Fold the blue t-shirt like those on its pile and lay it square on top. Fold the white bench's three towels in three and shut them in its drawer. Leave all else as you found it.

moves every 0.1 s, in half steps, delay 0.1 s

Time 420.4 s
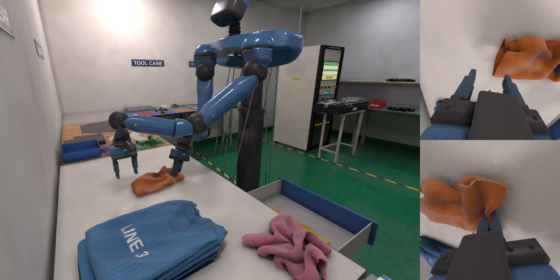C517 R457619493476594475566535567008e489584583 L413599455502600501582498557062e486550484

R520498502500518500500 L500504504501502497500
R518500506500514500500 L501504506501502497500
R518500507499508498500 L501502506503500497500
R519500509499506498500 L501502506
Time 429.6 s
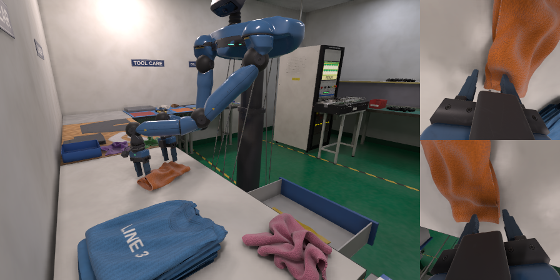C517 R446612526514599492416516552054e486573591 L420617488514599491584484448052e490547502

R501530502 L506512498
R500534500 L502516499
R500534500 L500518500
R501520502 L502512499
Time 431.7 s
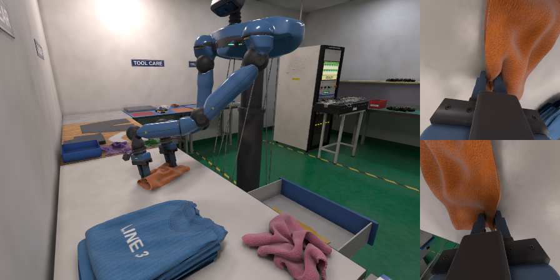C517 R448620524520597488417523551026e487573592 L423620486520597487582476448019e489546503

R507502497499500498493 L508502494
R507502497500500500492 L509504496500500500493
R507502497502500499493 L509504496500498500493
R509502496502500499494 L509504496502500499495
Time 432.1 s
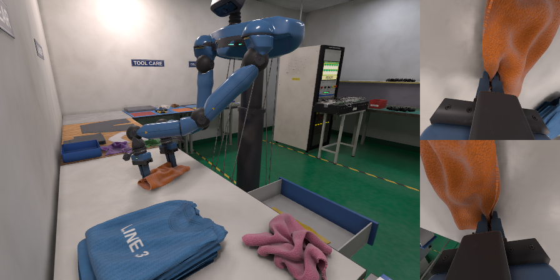C517 R449620524520597487417524551011e487573592 L424620485520597487582476448010e490547502

R505502496500500500495 L506504498502500499495
R502502499500500500495 L504504498
R502502499500500500495
hold
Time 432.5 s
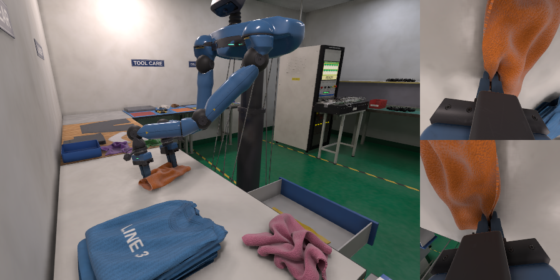C517 R450620523521597487418524551009e487573592 L425620484520597487583476449008e491548502

hold
R510502509 L509504507
R518500516 L517504515
R522500521 L520502517
R525500522 L523502518
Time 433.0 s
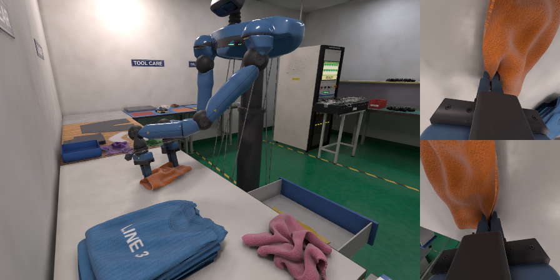C517 R452620524520597487418524551009e489573594 L426620486520597487583476449008e493550503

R522500521 L522502517
R522500521 L520502517
R521500519 L520502517
R520500517 L518502516500500500513
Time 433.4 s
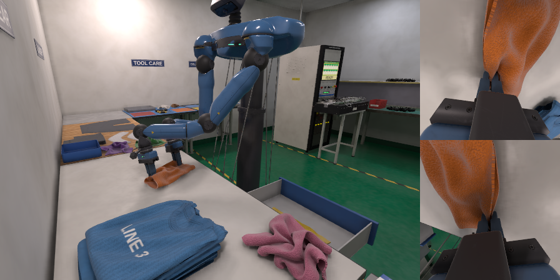C517 R456620529520597487418524551009e493573599 L431619489520597487583476449008e498554505

R514500512 L506502515
L494500511502500499527
L489500509
L487498505499500498517
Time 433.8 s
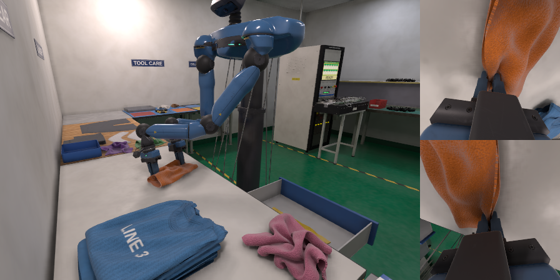C517 R460620532520597487418524551009e495573602 L432619492520597487583476449023e500556506

L491490504495500493500
L490478502493500488505
L490470502491500484500
L490466502491500484505
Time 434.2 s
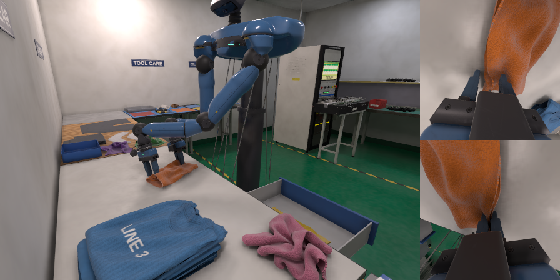C517 R459620532521597488418524551009e495573602 L430617493525596484581470450045e494551507

L492470501491500484500
L495476498491500484504
L498486496492500486500
L501496493493500488504
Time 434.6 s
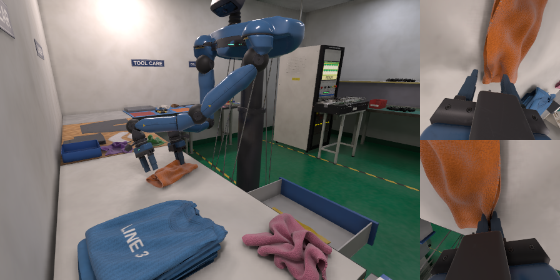C517 R459620532521597487418524551009e495573602 L428611493537590478577457452054e485542508

L506498489493500490500
L508498488493500490500
L507500491
hold
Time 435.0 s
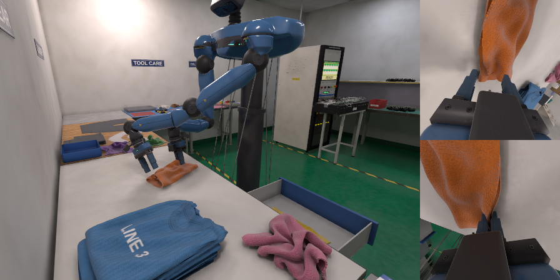C517 R459620532521597487418524551009e495573602 L429610491545585473572448455058e479534509

hold
hold
L503502501503500507500
L508502503509500516500
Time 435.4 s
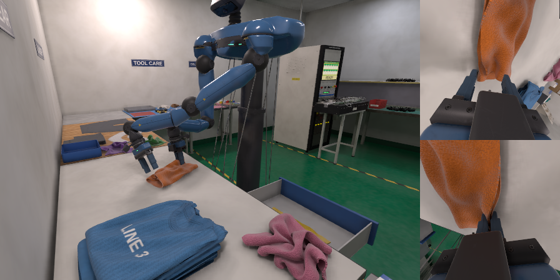C517 R459620532521597487418524551009e495573602 L430610490545585472572447455058e479534508

L514502503512500519500
L516504502513500521500
L514508503515500524500
L510510502515500526500
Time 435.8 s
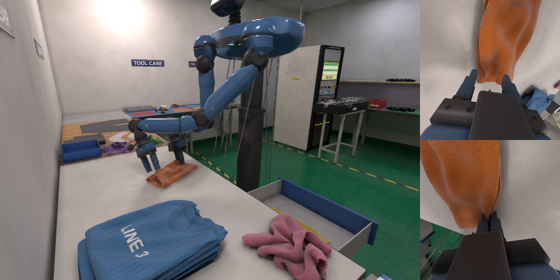C517 R459620532521597487418524551009e495573602 L432611491533592480578462451058e492549507

L505510502514500522500
L503512501509500516500
L500516500506500508500
L500520500504500505500
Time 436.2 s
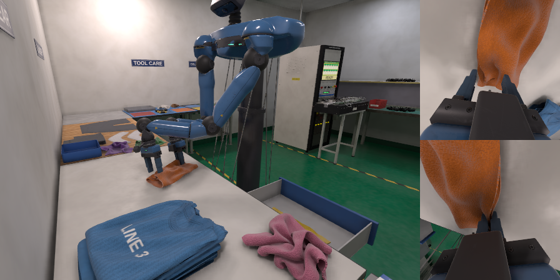C517 R459620532521597487418524551009e495573602 L433613491516598489583480448058e503558505

L500522500502500504500
L500526500502500504500
L497524499502500506497
L491514495502500504509
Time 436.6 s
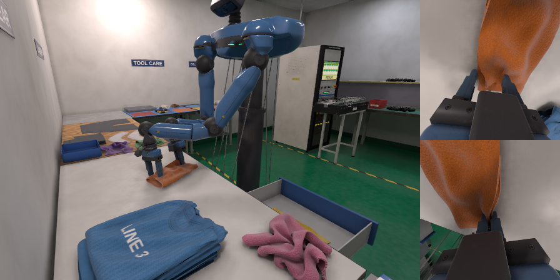C517 R459620532521597487418524551009e495573602 L433618491513599492584484448058e505559505

L485504489501500502508
L482502488
L485504489
L487502490500500500497
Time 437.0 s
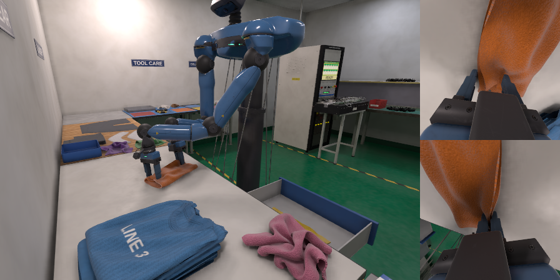C517 R459620532521597487418524551009e495573602 L431620490512599492584486448057e503558504

L490502491
L493504494
L494504496501502502497
L497506497499502498500
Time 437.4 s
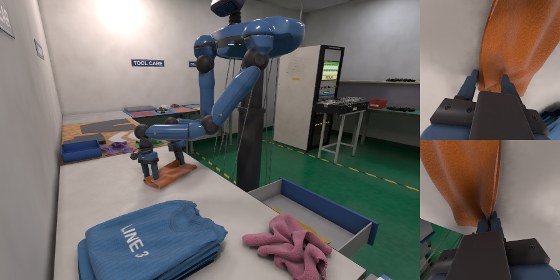C517 R459620532521597487418524551009e495573602 L429620488512599492584485448054e500556503

L498506496497500497500
L498506496
hold
L499506498500500500500
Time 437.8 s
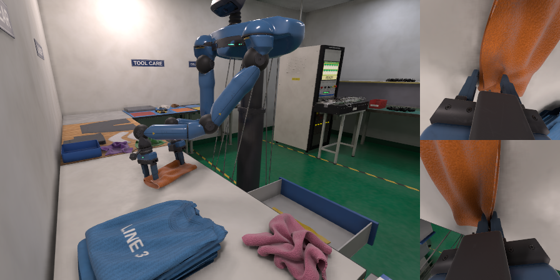C517 R459620532520597487418524551009e495573602 L429620488514599491584483448052e499555503

hold
hold
L496482500
L494462502501502502497
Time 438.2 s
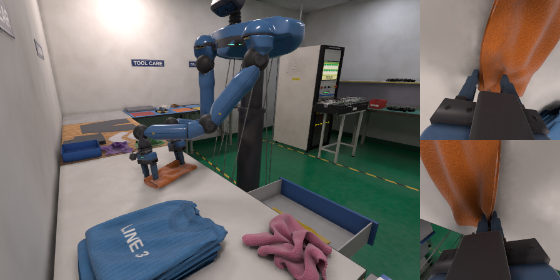C517 R459620532520597487418524551009e495573602 L429620488515599491584483448052e499555503

L492462506501502502496
L491476508501500502508
L486494513
L480508515
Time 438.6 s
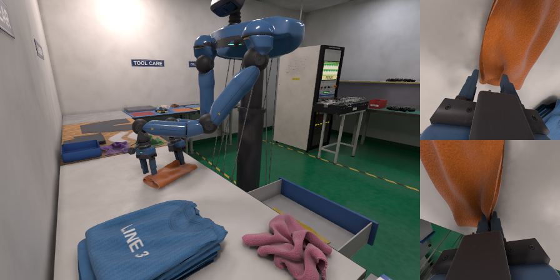C517 R459620532521597488418524551009e495573602 L427613489513599492584484447050e498554504

L478516514497500499500
L483518511
L493512505499500498500
L505506496
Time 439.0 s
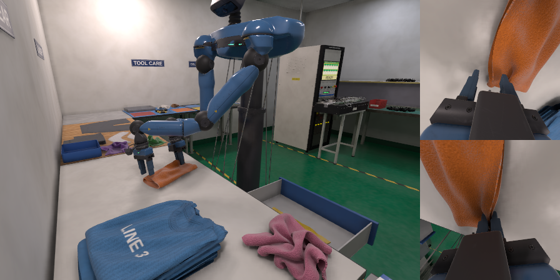C517 R459620532521597487418524551009e495573602 L423616492514599491584483448049e494551505

L513504490
L519504488
L515504489
L512506493
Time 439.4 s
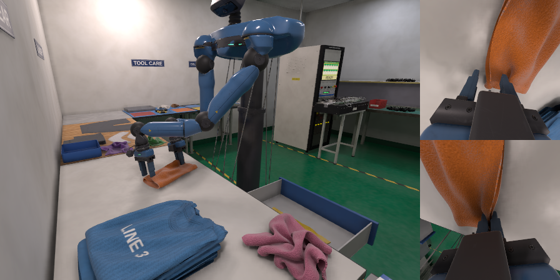C517 R459620532521597487418524551009e495573602 L425617491515598491583483448049e496552504

L507512495
L504518498
L502514499
hold
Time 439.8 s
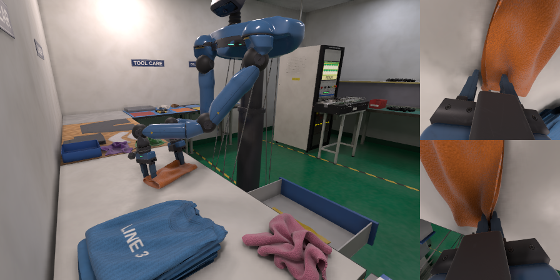C517 R459620532521597487418524551009e495573602 L427620490515598491583483448049e497553504

hold
L502502499500500500495
hold
hold
hold
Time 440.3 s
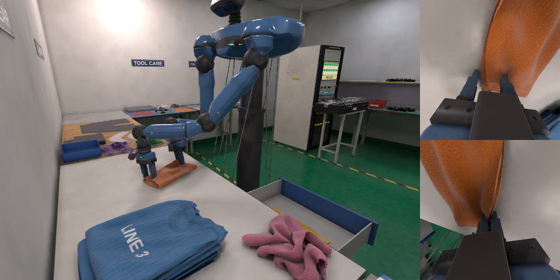C517 R459620532521597487418524551009e495573602 L427620489515598490583482448048e497553504

L500502500500500500491
L502502499499500498500
L504502498498500496495
L506504498498500496500
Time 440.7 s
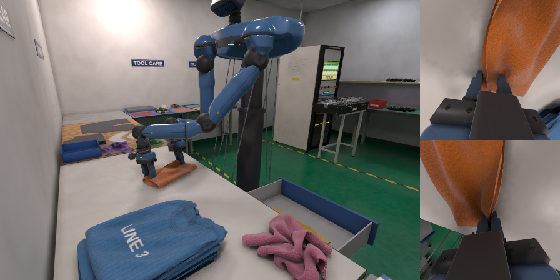C517 R459620532521597487418524551009e495573602 L427620489516598490583481448031e497553504

L507504497498500496493
L507502497498500494500
L507502497496500495494
L507504497
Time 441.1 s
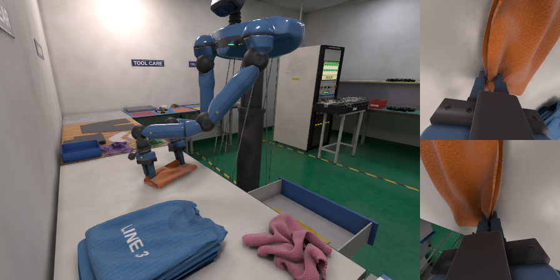C517 R459620532521597487418524551009e495573602 L428620489519597488583477448020e496552504

L507504497499500498492
L508502494
L509502496502500499492
L507502497500500500492
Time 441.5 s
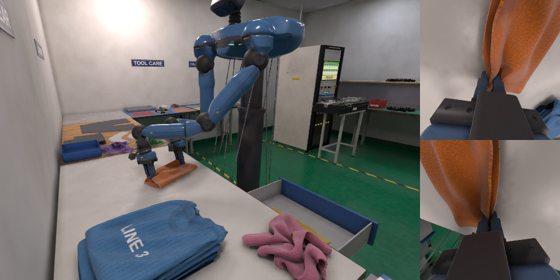C517 R459620532521597487418524551009e495573602 L429620488520597487582476449012e496553504

L507504497500500500494
L506504498502500499495
hold
hold
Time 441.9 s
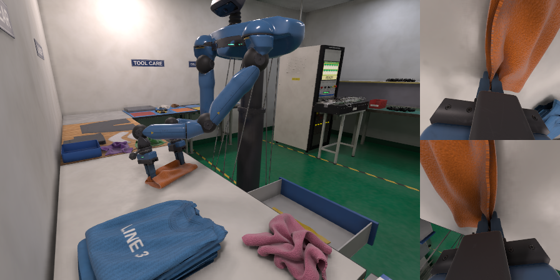C517 R459620532521597487418524551009e495573602 L430619487520597487582476449008e497554504

hold
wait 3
R501488493504498505500 L508492492502500506500
R503474488507498512500 L513478486507498510500
R505470485508498514500 L514472481508496514500
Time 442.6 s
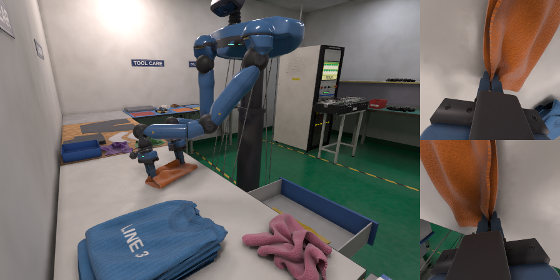C517 R459618531518598489417521551009e495573601 L431618486517598489583479449008e499555503

R505470485508496514500 L512470482508498514500
R505468487508496514500 L513468484508498514500
R503468488508498514500 L511468485508498514500
R503470488508498514500 L510468483507498512500
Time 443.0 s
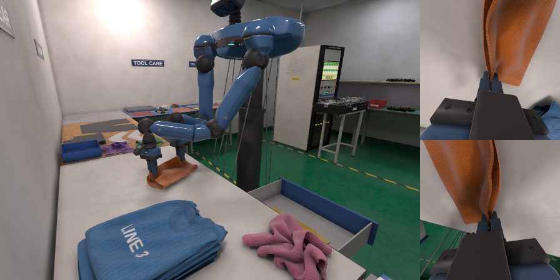C517 R461611527508600496414509550009e493573598 L434611482507600495586492449008e507560501

R503474486508496514500 L508472483507496512500
R501484491 L505482491
L503494497
R500500500
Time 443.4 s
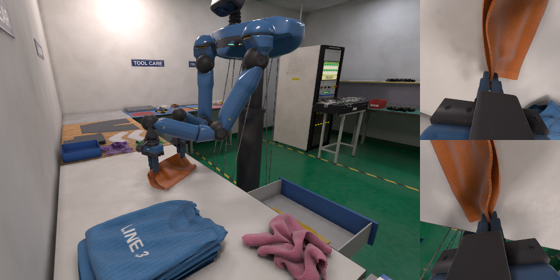C517 R461606525501600500413500549009e491573595 L435606479500600500587500451008e511562499

R501500502501500502500 L498500501501500502500
hold
R500500500
hold
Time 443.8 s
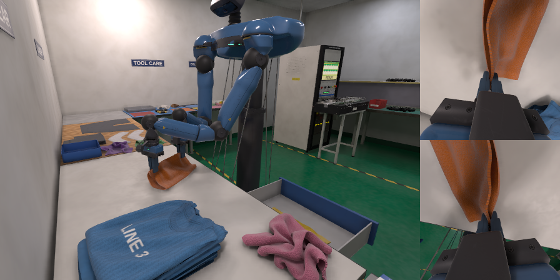C517 R461606525500600500413500549009e491573595 L435606479500600500587500451008e511562499

hold
hold
hold
R500494500e501492502 L500492500e500492500
R500482500e501482502 L500482500e500480500
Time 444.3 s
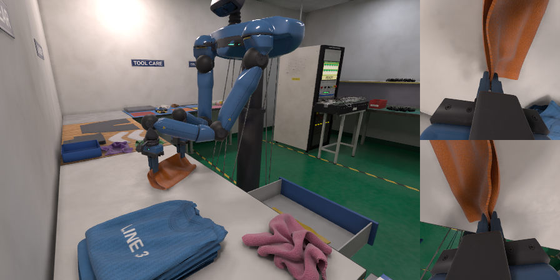C517 R461606525500600500413500549009e491573595 L435606479500600500587500451008e511562499

R502470499e501470502 L500470500e500470500
R500458500e500462500 L503460501e500462500
R500450500e500458500 L501450502e498458501
R501448502e500458500 L500448500e497458499
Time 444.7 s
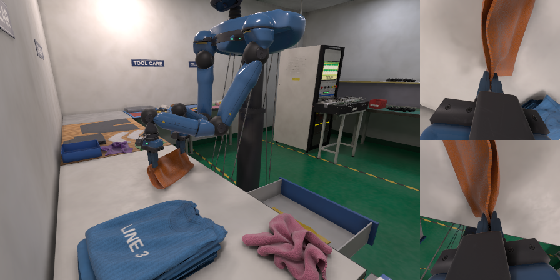C517 R461598525500600500413500549009e491567594 L435598479500600500587500451008e511556499

R501452502e501458502 L500452500e497456499
R500458500e500458500 L500456500e500456500
R500456500e500458500 L500456500e500458500
R500456500e501458502 L500458500e500458500
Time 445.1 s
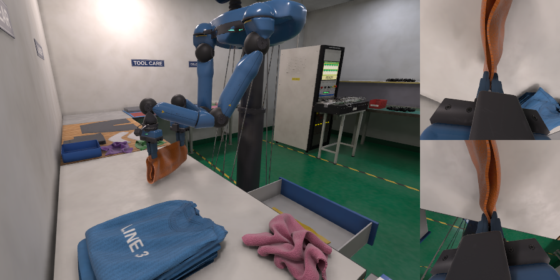C517 R461588525500600500413500549009e491557594 L435587479500600500587500451008e511546499

R501456502e501458502 L500456500e500458500
R500454500e501458502 L501456502e500458500
R500454500e500458500 L500456500e500456500
R500456500e500458500 L500456500e500456500
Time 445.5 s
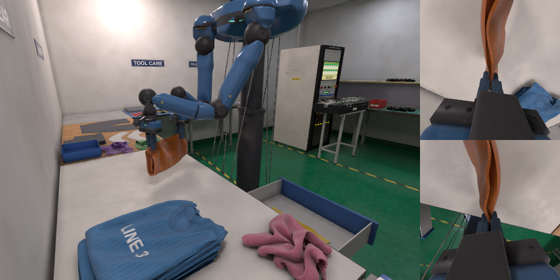C517 R461578525500600500413500549009e491547594 L435578480499600500587500451008e511536499

R500456500e500458500 L500456500e500456500
R500458500e500458500 L500458500e500458500
R500466500e501460502 L500464500e500460500
R500476500e502466504 L502476499e502466499
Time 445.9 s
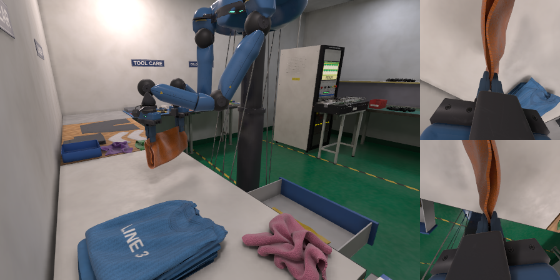C517 R461568525500600500413500549009e491537594 L435568479499600500587500451008e511526499

R501488502 L503490501
hold
hold
R499498498
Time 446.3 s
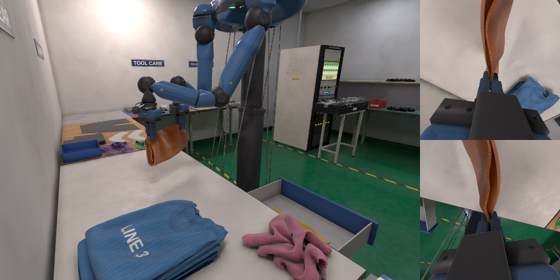C517 R461566526500600501413500549009e491533595 L435566480500600500587500451008e512522499

hold
hold
L500498500
hold
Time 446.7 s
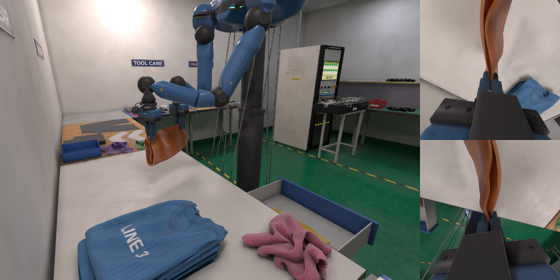C517 R461566525500600500413500549009e491533595 L435566479499600500587500451008e512522499

hold
hold
hold
L500498500
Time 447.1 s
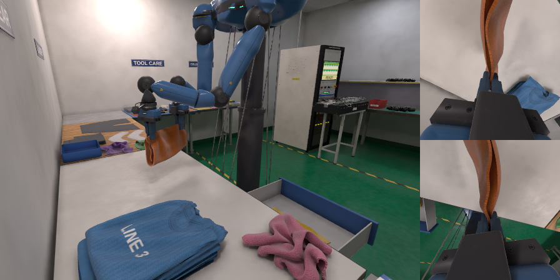C517 R461566525500600500413500549009e491533595 L435566479499600500587500451008e512522499

hold
hold
R510498476501496502500 L513498475501498502500
R519498453499494503500 L526498450501494502500
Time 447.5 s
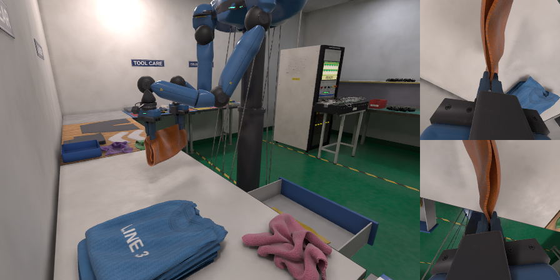C517 R461566525500600501413500549009e491533595 L435566479499600500587500451008e512522499

R522498445502494504500 L533500438503494501500
R522500445502492504500 L533502438503494501500
R522500445501492502500 L531500439501492502500
R521498448501494502500 L530498442501492502500
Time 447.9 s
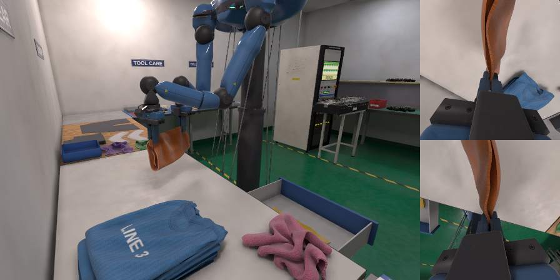C517 R466566512498600501410498544009e489532586 L442566465498600501589502455008e515523495

R519496448499494503500 L530498444501494502500
R518498451499492503500 L529498446501494502500
R513498470 L518498466
R505498491
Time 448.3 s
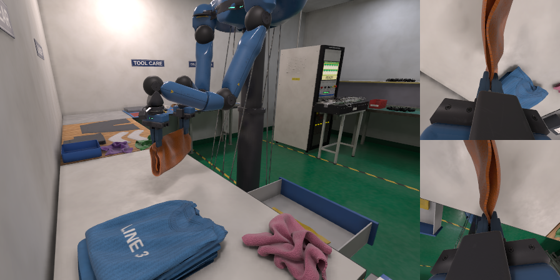C517 R470566501496600501409496540009e488530576 L448566453497600502591503459008e518524491

hold
hold
hold
R500500500 L500500500
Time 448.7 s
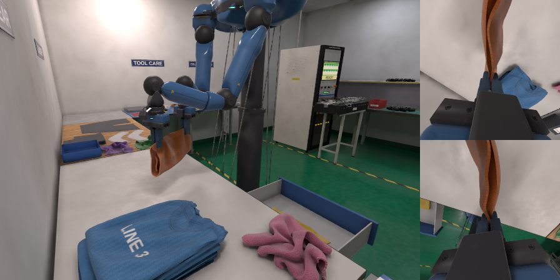C517 R470566501496600501409496540009e488530575 L449566453497600502591503459008e518524490

hold
hold
hold
hold
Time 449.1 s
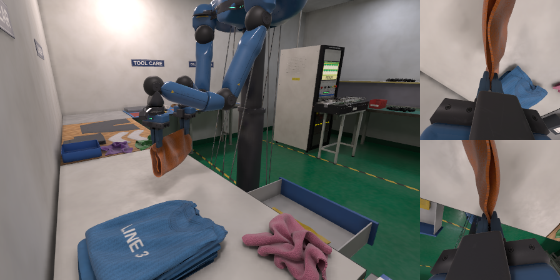C517 R470566501496600501409496540009e488530575 L449566453497600502591503459008e518524490

B499501503
B498503510
B496505520
B494507530
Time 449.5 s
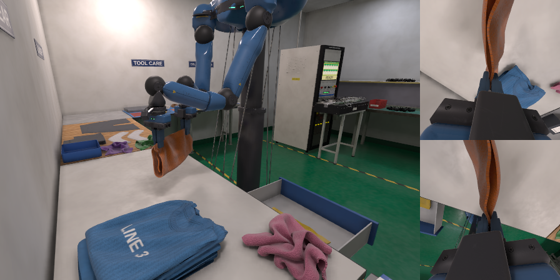C517 R472566500497600501408497538009e488530575 L451566451497600501592503461008e520524490

B492510538
B491512546
B489513554
R503498501500498500500 B488514560
